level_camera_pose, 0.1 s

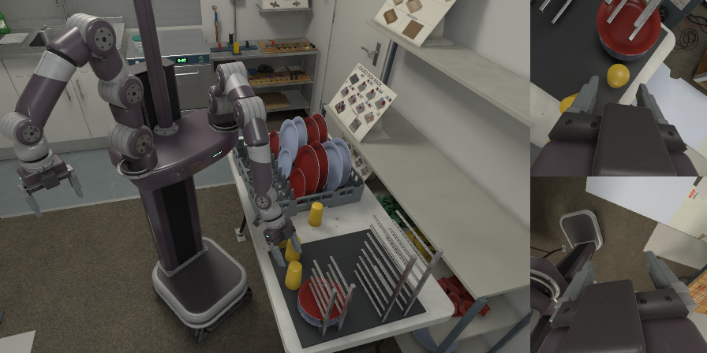R -530 644 642, 0 100 0, -70 -1 -72, 94. L 107 944 702, 38 84 -39, -73 2 -68, 70. Base. Camera 1083, 2 65 76, 100 -3 0
R367661411500600500430499428094 L527736425538584461427502432070 B500500500

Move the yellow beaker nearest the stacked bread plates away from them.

R367661411499600500430499428094 L528737424539583461429500430070
